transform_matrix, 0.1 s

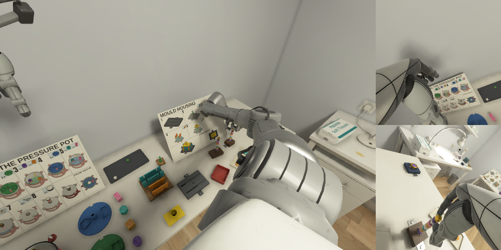R 348 -804 122, -5 -2 -100, -93 -36 6, 9, tips 17 33 122, 19 69 123, 7 47 73, -11 45 64. L 595 -82 604, 0 0 -100, -100 0 0, 104, tips 9 10 133, 25 -112 135, 6 -113 135, -11 -113 131. Base. Camera 108 -70 804, 47 -59 -66, -78 -62 0
right matrix: 0.364 -0.930 -0.052 0.348 -0.931 -0.364 -0.021 -0.804 0.000 0.056 -0.998 0.122; gripper: 0.009; thumb: 0.017 0.033 0.122; index: 0.019 0.069 0.123; middle: 0.007 0.047 0.073; ring: -0.011 0.045 0.064
left matrix: 0.000 -1.000 -0.002 0.595 -1.000 0.000 0.002 -0.082 -0.002 0.002 -1.000 0.604; gripper: 0.104; thumb: 0.009 0.010 0.133; index: 0.025 -0.112 0.135; middle: 0.006 -0.113 0.135; ring: -0.011 -0.113 0.131
base: 0.000 0.000 0.000

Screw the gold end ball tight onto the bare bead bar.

right matrix: 0.586 -0.809 -0.047 0.348 -0.810 -0.585 -0.032 -0.805 -0.001 0.057 -0.998 0.122; thumb: 0.017 0.032 0.122; middle: 0.006 0.047 0.079; ring: -0.011 0.044 0.070
